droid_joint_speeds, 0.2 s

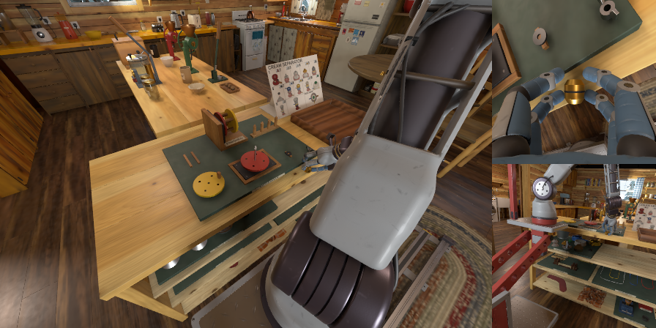R joints 69 37 128 82 35 -25, 576 -383 851, 58 6 -81, -41 -84 -35, 24, tips 18 -20 147, 18 20 147, -18 22 147, -18 -22 147. Torso joints 410. Base. Head -34 44. Camera 279 144 1385, 59 -40 -70, -56 -83 0

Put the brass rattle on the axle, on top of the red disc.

[0.00, 0.00, 0.00, 0.00, 0.00, 0.00, 0.88, 0.000, 0.019, -0.010, 0.000, -0.038, -0.015, 0.000, -0.038, -0.015, 0.000, 0.035, -0.015, 0.000, 0.000, 0.000, 0.00, 0.00, 0.00]
